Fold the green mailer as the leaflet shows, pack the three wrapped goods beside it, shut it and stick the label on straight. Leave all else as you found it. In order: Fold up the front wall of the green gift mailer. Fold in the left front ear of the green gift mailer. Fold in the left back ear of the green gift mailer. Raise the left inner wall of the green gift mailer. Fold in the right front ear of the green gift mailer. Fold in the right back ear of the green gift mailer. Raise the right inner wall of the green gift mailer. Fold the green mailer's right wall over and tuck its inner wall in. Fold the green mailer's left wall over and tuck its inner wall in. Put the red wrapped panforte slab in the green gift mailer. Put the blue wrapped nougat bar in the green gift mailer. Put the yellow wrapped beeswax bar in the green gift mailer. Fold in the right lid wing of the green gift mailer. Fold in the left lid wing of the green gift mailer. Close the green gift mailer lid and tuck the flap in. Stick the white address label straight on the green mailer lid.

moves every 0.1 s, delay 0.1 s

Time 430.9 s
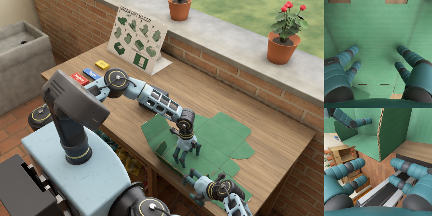C545 R535749389448568552549573453040t519472613i519528612m481528612r481472612e557682292 L531762437508599492570500572073t519544631i519456631m481456631r481544631e460672454

R557501515492500493500
R558501535491499491500
R559501545490500490500e520502554 Lt500496500
R558502548490500490500e518500560
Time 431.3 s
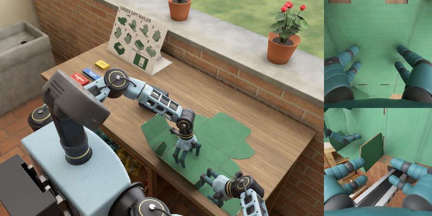C545 R551749396452575546554566448040t519472613i519528612m481528612r481472612e561683301 L531762437508599492570500572073t519544631i519456631m481456631r481544631e460672454

R558505549490501490500
R556511548492501492500 Li500503502
R554518547495501493500
R549526544
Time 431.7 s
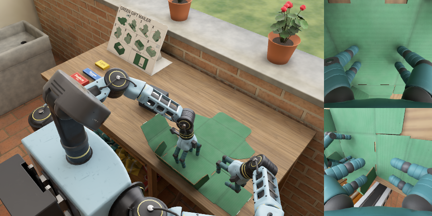C545 R569752410458582539558557442040t519472613i519528612m481528612r481472612e565685322 L531762437508599492570500572073t519544631i519455631m481456631r481544631e460672454

R542530539499500497500
R527530528
R512526519
R501518512 Lt500497501i500504501
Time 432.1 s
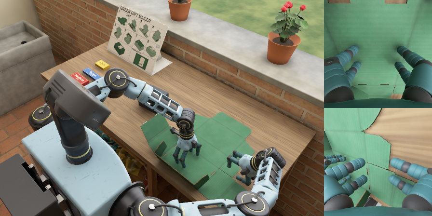C545 R579761420459583538560556442040t519472613i519528612m481528612r481472612e561691339 L531762437508599492570500572073t518543631i519455631m481456631r481544631e460672454

R495510509
R493505509
R492502509
Li500504502
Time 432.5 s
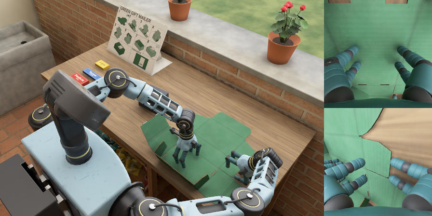C545 R578763423460583538560555442040t519472613i519528612m481528612r481472612e561692342 L531762437508599492570500572073t518544631i519456631m481456631r481544631e460672454

R497501504
hold
hold
R497501504
R496501505 Li500505502
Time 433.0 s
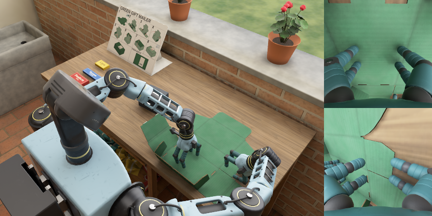C545 R577763423461584538560555442041t519472613i519528612m481528613r481472612e561692342 L531762437508599492570500572073t518544631i519456631m481456631r481544631e460672454

Lt500497501
hold
hold
R496497505
R496494506
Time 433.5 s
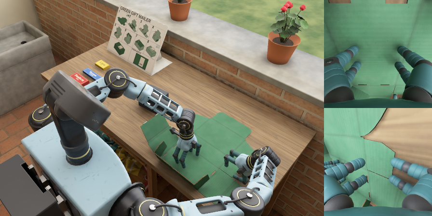C545 R577763423461584538560554442041t519472613i519529613m481529613r481472612e561692342 L531762437508599492570500572073t519544631i519456631m481456631r481544631e460672454

R495489506
R495487507m500498499
R493484507m500498498
R492483509i500498499
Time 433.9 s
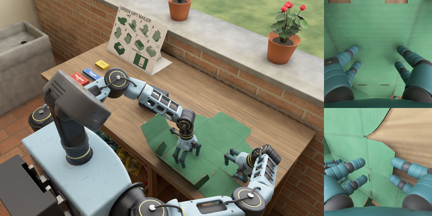C545 R577760424461584538560554441042t519472613i519529613m481529613r481472612e561690341 L531762437508599492570500572073t519544631i519456631m481456631r481544631e460672454

R491482510m500497498
R489482512i500498499
R487482514i500499499 Li500505503
R486484515
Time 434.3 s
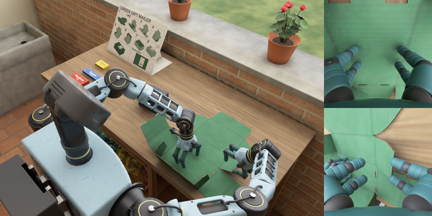C545 R575754425461584538560554442040t519472613i519527612m481528612r481472612e562687340 L531762437508599492570500572073t519544631i519456631m481456631r481544631e460672454

R483485518 Lt500496501
R482487519i500501501 Li500505502
R479491521m500501501
R478495523i500502502e497495513
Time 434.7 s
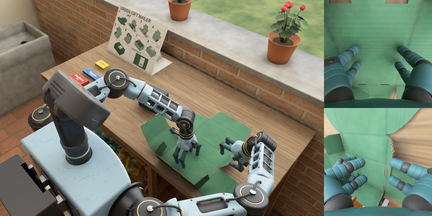C545 R570748430461584538560554442039t519472613i519526611m481526611r481472612e562685342 L531762437508599492570500572072t519545631i519456632m481456631r481544631e460673454

R477500524m500502502
R477506524i500503503 Lt500495501
R478513523i500504503
R480519521i500505503m500504503 Li500504501
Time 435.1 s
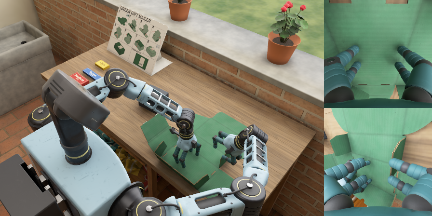C545 R563748437461584538560555442037t519472613i519525611m481525611r481472612e560685347 L531762437508599492570500572072t519545631i519456632m481456631r481544631e460672453

R482524519i500507503m500506503 Lt500497500i500503500m500502500r500499500
R485527516i500508504m500507504 Lt500495500i500507500m500507500r500493500
R487524514i500503501m500504502 Lt500492500i500512500m500513500r500487500
R489522511m500501500 Lt500493500i500511500m500509500r500491500
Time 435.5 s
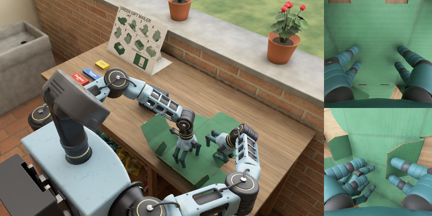C545 R558754442460584538560555442042t519472613i519530614m481530614r481472612e558689352 L531762437508599492569500572073t518544631i519456630m481459631r481541631e460672454

R493517508m500499499 Lt500495501i500508501m500502500r500497500
R496512505i500499499 Lt500496501i500506501m500497500r500503500
R498507503m500499499 Lt500497501i500505501m500495500r500505500
R500502501i500499499 Li500504502m500495500r500505500
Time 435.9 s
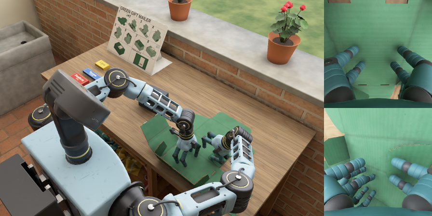C545 R555759445460584538560555442041t519472613i519529613m481529613r481472612e556691354 L531762437509599493569499572073t518544631i519456630m481463631r481537631e460672454

R505487496 Lt500498501i500503502m500496500r500504500
R512471490 Lm500497500r500503500
R524463477 Lm500497500r500503500
R533465463 Li500502502
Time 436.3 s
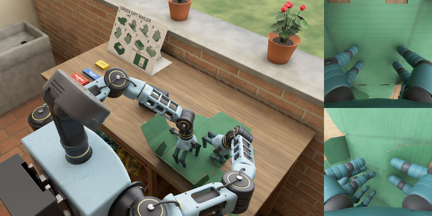C545 R557755443461584538560555442041t519472613i519528612m481528612r481472612e559687350 L531762437509599492569499572073t518544631i519455630m481459631r481541631e460672454

R533475449 Lt500499501
R529485438 Li500502501
R523495431
R519501428e508492437 Lm500499500
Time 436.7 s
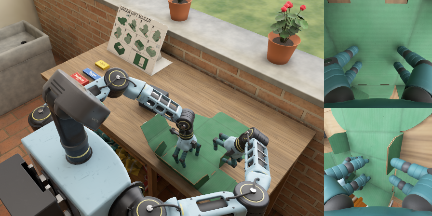C545 R568746425461584539560555442041t519472613i519528612m481528612r481472612e564684333 L531762437509599493569499572073t518544631i519455630m481458631r481542631e460672454

R517509427
R515516428
R513523429 Lr500501500
R512527430
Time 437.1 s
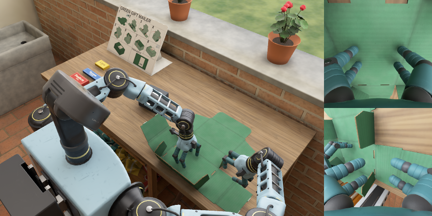C545 R573749405461584539560555442041t519472613i519528612m481528612r481472612e564683314 L531762437509599493569499572073t519544631i519455629m481457631r481542631e460672454

R510530434
R509530441
R505529460
R501525480
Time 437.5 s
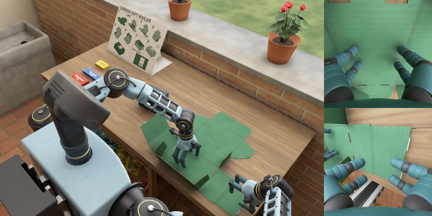C545 R576759383461583539560555442041t519472613i519528612m481528612r481472612e561684302 L531762437509599493569499572073t519544631i519456629m481457631r481543631e460672454

R496517496
R494510505
R493504508
R493502509
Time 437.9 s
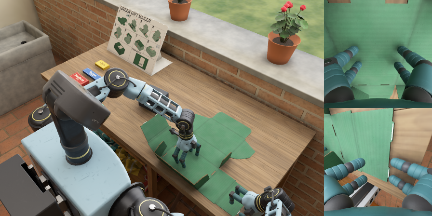C545 R575763382460583538560555442041t519472613i519528612m481528612r481472612e561685302 L531762437509599493569499572073t519544631i519456629m481457631r481543631e460672454

hold
hold
R496501505
hold
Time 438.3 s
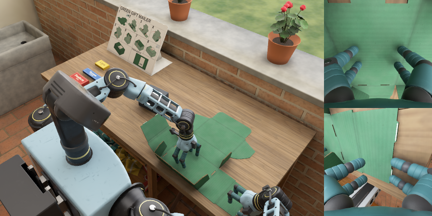C545 R575763382461584538560555442041t519472613i519528612m481529613r481472612e561685302 L531762437509599493570499572073t519544631i519456629m481457631r481543631e460672454

Rm500499499
hold
R497501505
R497497505m500498499
R497493505
R496488506
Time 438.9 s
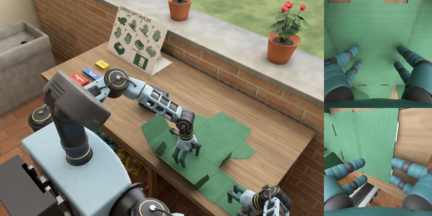C545 R574763382461584538561554442041t519472613i519528612m481530614r481472612e561685302 L531762437509599493570499572073t519544631i519456629m481457631r481543631e460672454

R495484507m500497497
R493480509m500496497
R491477511
R488475514m500495496
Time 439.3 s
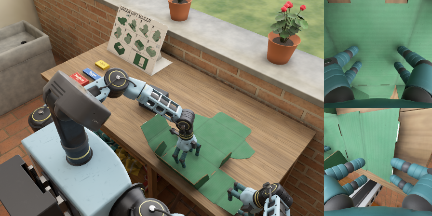C545 R574757383461584538560554442041t519472613i519528612m481530614r481472612e561683301 L531762437509599493570499572073t519544631i519456629m481457631r481543631e460672454

R484474517
R480475521
R478477523e502491503
R483479519e502492504
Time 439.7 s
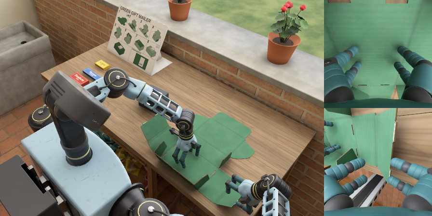C545 R570749387461584537561554442041t519472613i519528612m481524609r481472612e561681301 L531762437509599493570499572073t519544631i519456629m481457631r481543631e460672454

R490482512m500502503
R501482501m500503503
R511485491
R522499481
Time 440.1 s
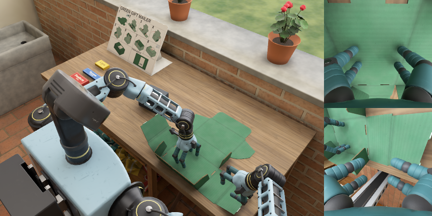C545 R567743390461584538560555442041t519472613i519528612m481527611r481472612e561679300 L531762437509599493569499572073t518544631i519456629m481457631r481543631e460672454

R529518474m500501501
R531539472
R527553474
R517550484
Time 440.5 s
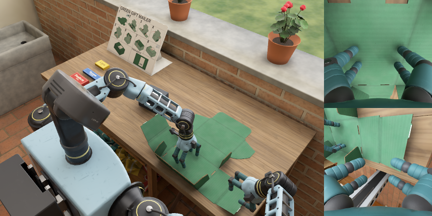C545 R576750381460583538560556442041t519472613i519528612m481528612r481472612e560681299 L531762437509599493569499572073t518544631i519456629m481457631r481543631e460672454

R506540495
R495525506
R488514513
R485505515
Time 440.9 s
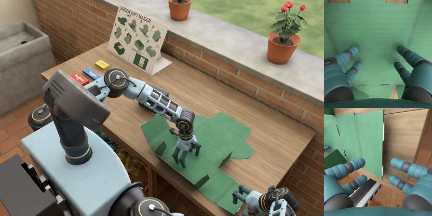C545 R577760381460583538560555442041t519472613i519528612m481528612r481472612e561684301 L531762437509599493569499572073t519544631i519456629m481457631r481543631e460672454

R484499517i500499500r500501500
R482489519t500503499i500496499m500496499r500504499
R479481523t500504499i500494498m500494498r500506498
R479480522t500504498i500494497m500494497r500506497
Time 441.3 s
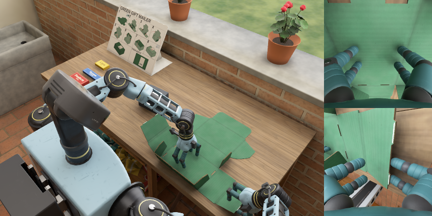C545 R572759385461584538560555442038t519473612i519527612m481527612r481474612e561684302 L531762437509599493569499572073t519544631i519456629m481457631r481543631e460672454

R481484520t500504498i500494497m500494497r500505497
R489493512t500504497i500494496m500494496r500505496
R496500506t500500498i500499499m500499499r500498499
R501505500i500503500m500503500
